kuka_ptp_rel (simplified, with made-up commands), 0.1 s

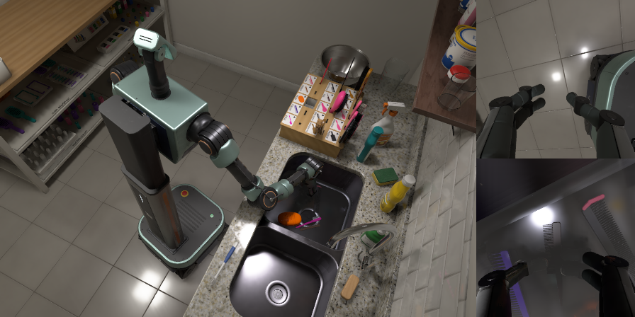R joints 1 42 78 42 -83 89, 412 -513 702, 0 0 -100, -11 -99 0, 16, tips 0 -19 130, 12 14 131, -12 14 131. L joints -13 8 33 0 -16 90, 131 352 386, 8 13 -99, -2 -99 -13, 32, tips 0 25 145, 12 -24 147, -12 -23 146. Torso joints 687. Base. Camera -447 -728 2193, 44 33 -84, 64 -77 4

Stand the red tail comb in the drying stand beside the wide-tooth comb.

R: PTP_REL {A1 -0.51, A2 0.82, A3 1.10, A4 0.78, A5 -0.38, A6 0.63}
R: GRIP(1.3)
L: PTP_REL {A1 -0.01, A2 0.01, A3 -0.01, A4 0.05, A5 0.04, A6 -0.04}
L: GRIP(32.4)
